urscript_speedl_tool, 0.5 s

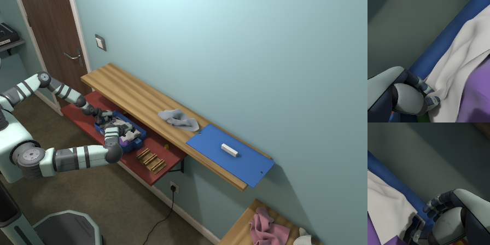R -313 1215 1198, 1 95 31, 62 -25 74, 34, tips 13 16 104, 18 62 105, 4 63 106, -11 63 102. L -447 1291 1359, 14 99 1, -69 10 -72, 0, tips 13 -35 104, 13 -50 105, 5 -36 59, -8 -34 53. Base. Camera 2116, 1 69 73, 100 -1 0

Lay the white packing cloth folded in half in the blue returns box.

speedl(in_tool([0.000, 0.000, 0.000, 0.00, 0.00, 0.00]), a=5) # right
rq_move(147) # right
set_thumb([0.000, 0.000, 0.000]) # right
set_index([0.000, 0.000, 0.000]) # right
set_middle([0.000, 0.000, 0.000]) # right
set_ring([0.000, 0.000, 0.000]) # right
speedl(in_tool([0.000, -0.015, 0.001, 0.00, 0.00, 0.00]), a=5) # left
rq_move(255) # left
set_thumb([0.000, -0.001, 0.000]) # left
set_index([0.001, 0.001, 0.000]) # left
set_middle([0.000, 0.000, -0.002]) # left
set_ring([0.000, -0.002, -0.002]) # left
set_base([0.000, 0.000, 0.000])
